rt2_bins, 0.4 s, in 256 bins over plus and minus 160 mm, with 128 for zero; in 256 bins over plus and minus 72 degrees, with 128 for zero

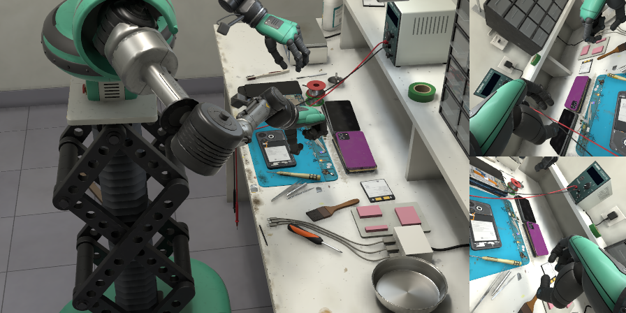R 400 -114 902, 24 2 -97, 70 69 19, 13, tips 18 27 106, 18 67 107, 6 43 74, -10 40 66, -21 39 59. L 409 141 972, 34 0 -94, -72 63 -27, 31, tips 15 -24 124, 24 -69 125, 6 -70 125, -10 -41 66, -22 -39 59. Base. Camera 75 -1509 1888, 9 81 -58, 99 -12 -1

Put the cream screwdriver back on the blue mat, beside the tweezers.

0 131 102 160 132 120 108 221 128 128 128 128 128 128 128 128 128 128 128 128 128 128 128 128 128 128 128 128 128 173 128 128 128 128 128 128 128 128 128 128 128 128 128 128 128 128 128 128
